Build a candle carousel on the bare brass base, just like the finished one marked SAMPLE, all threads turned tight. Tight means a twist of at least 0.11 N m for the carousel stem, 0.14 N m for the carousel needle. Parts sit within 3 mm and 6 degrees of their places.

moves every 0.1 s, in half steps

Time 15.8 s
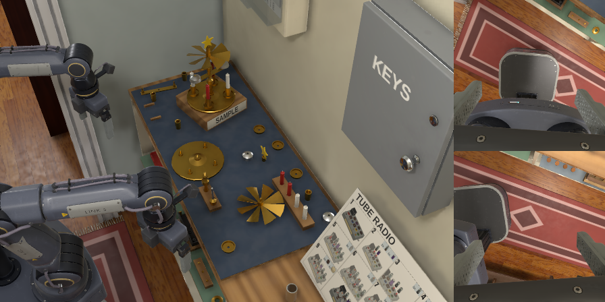C547 R457763420500600500574500433110e380707409 L399766529500600500574500433110e321707524

R497502500 L497502500
B504501496
B513503487
B525505474
B537507462
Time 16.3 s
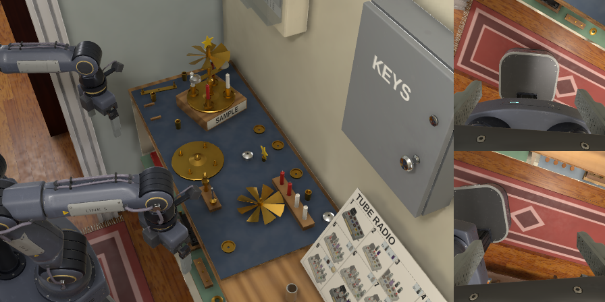C547 R458763420500600500571500430110e381707413 L404766531500600500571500430110e327707529

B548508451
B556509443
B559510439
B560510438
B559509440
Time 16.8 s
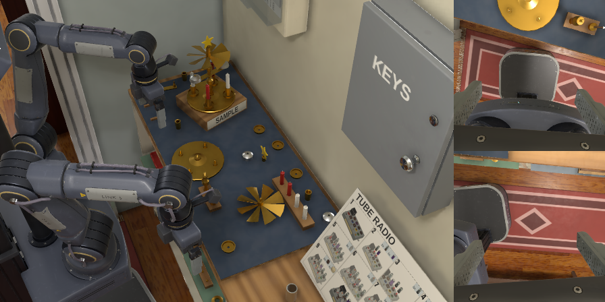C547 R467763421500600500553500415110e388707430 L441766541500600500553500415110e361707555

B555509445
B547508452
B538507461
B526505473
B513503487
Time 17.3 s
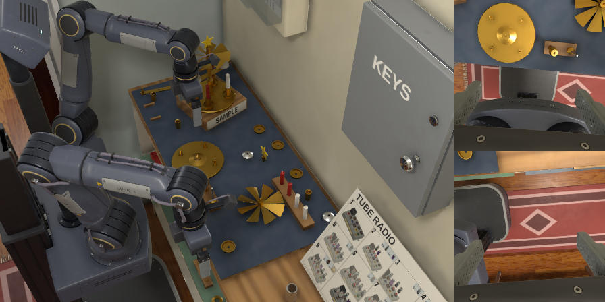C547 R473763420500600500540500408110e397707442 L465766543500600500540500408110e390707570

hold
hold
hold
hold
R499502501 L507506510500500500460
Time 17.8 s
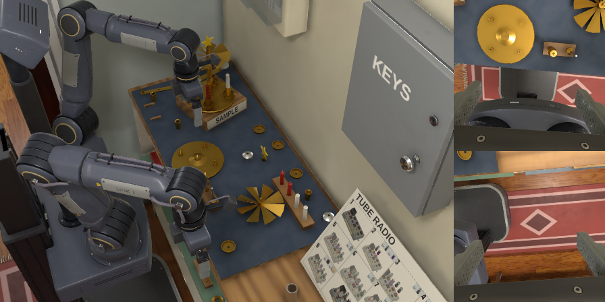C547 R473763420500600500540500408110e398707442 L465766543500600500540500408110e392707571

L514512520500500500460
L523526531500500500460
L532540539500500500460
L543556550500500500465
L552564556
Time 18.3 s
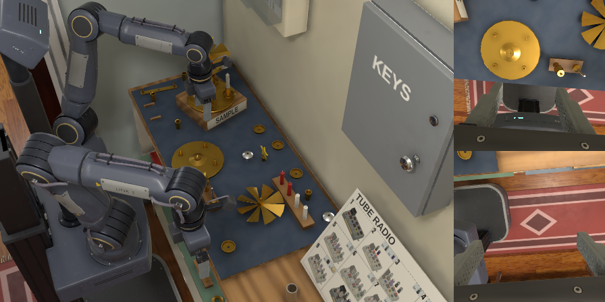C547 R472763420500600500540500408110e397707442 L475777553499600500540500408056e398709572

L553568560
L552568558
L551570560
L551570560
L552570558500500497500
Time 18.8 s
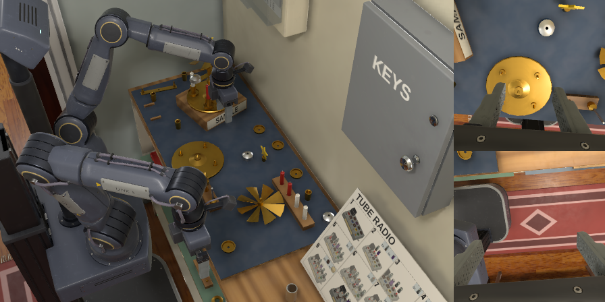C547 R473763420500600500540500408110e397707442 L490795569499600500540500408055e414716575

L553572560
L553570560
L552570558
L551570557
L551570557
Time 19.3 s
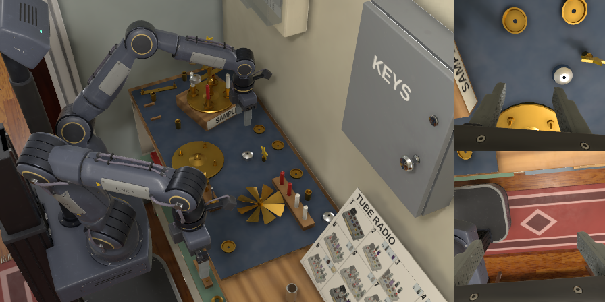C547 R473763420500600500540500408110e397707442 L505815585499600500540500408055e430730580

L549568556
L546566550
L539560543
L532552536
L523542525
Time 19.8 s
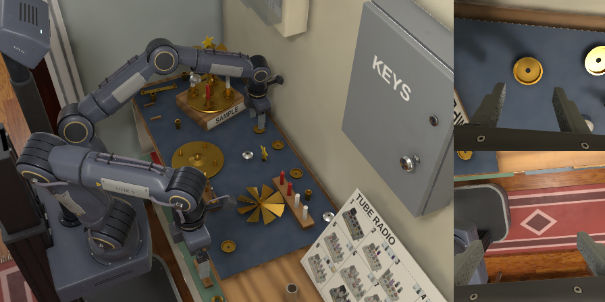C547 R473763420500600500540500408110e397707442 L516831598500600500540500408055e442749584

L513532515
L504518507
L500506503
hold
hold
L499516499
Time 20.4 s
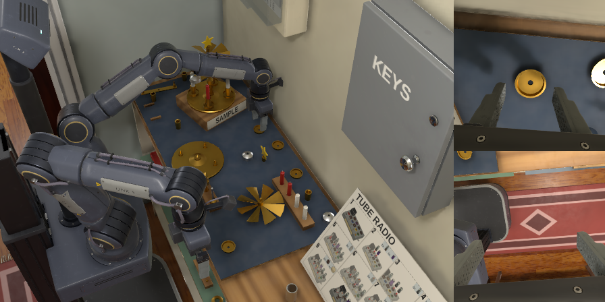C547 R472763420500600500540500408110e397707442 L518834599500600500540500408055e445753585

L500532497
L499536499
L499526499
L497514500
hold
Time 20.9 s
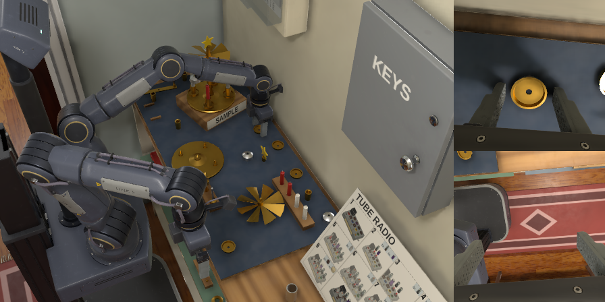C547 R473763420500600500540500408110e397707442 L518841599500600500540500408055e446756585

hold
hold
L499502499500500500478
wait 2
L499500501
hold
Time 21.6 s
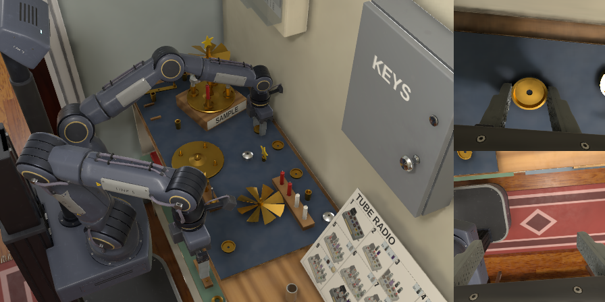C547 R473763420500600500540500408110e397707442 L518841599500600500540500408041e446756585

hold
L497492500
L497478500
L494472497500500500490
L487474493
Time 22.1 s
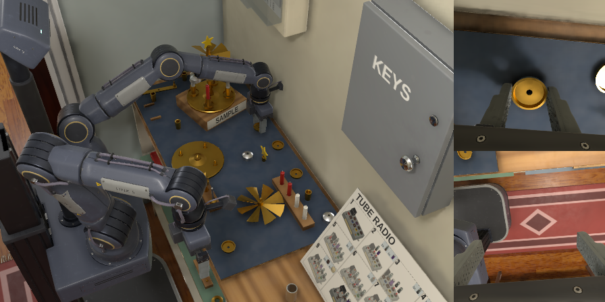C547 R473763420500600500540500408110e397707442 L518837599500600500540500408040e445754585

L470480488
L452486481
L433486471
L420486465
L407488461
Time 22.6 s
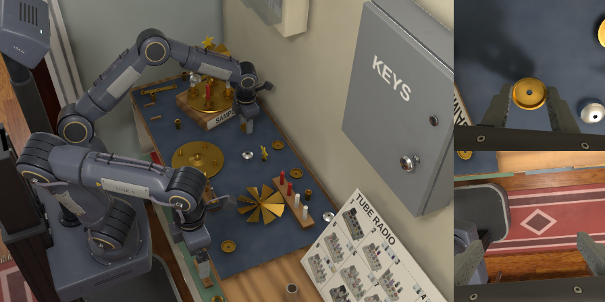C547 R472763420500600500540500408110e397707442 L506833593500600500540500408040e435738584

L402490458
L404490458
L410492461
L420496465
L433498471
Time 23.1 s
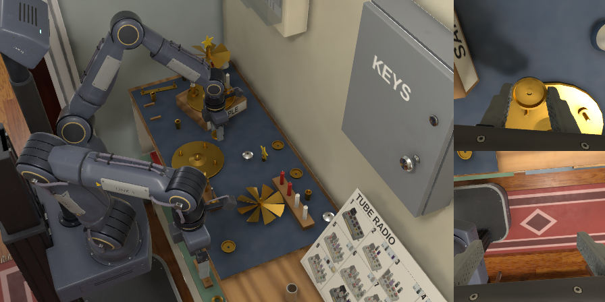C547 R472763420500600500540500408110e397707442 L479830582500600500540500408040e419722582

L447502477
L461506482
L476506491
L489502497
hold
